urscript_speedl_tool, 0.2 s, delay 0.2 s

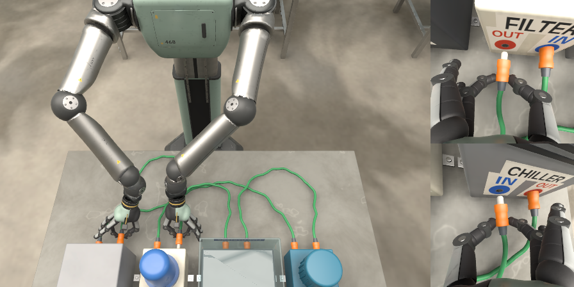R -370 1226 322, -33 79 -52, -93 -38 1, 17, tips 0 -19 144, 23 88 141, 0 17 146, -23 77 146. L -151 1228 323, 0 84 -54, -100 0 0, 16, tips 0 18 143, 23 -78 145, 0 -16 146, -23 -78 145. Base. Camera 1286, -1 86 50, 100 1 0

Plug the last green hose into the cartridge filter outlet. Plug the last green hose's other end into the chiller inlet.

speedl(in_tool([0.026, -0.001, 0.012, 0.00, 0.00, 0.00]), a=5) # right
rq_move(250) # right
set_thumb([0.000, -0.006, 0.001]) # right
set_index([0.000, 0.000, 0.000]) # right
set_middle([0.000, 0.005, 0.005]) # right
set_ring([0.000, 0.000, 0.000]) # right
speedl(in_tool([0.023, -0.001, 0.018, 0.00, 0.00, 0.00]), a=5) # left
rq_move(252) # left
set_thumb([0.000, 0.000, 0.000]) # left
set_index([0.000, 0.000, 0.000]) # left
set_middle([0.000, 0.000, 0.000]) # left
set_ring([0.000, 0.000, 0.000]) # left
set_base([0.000, 0.000, 0.00])
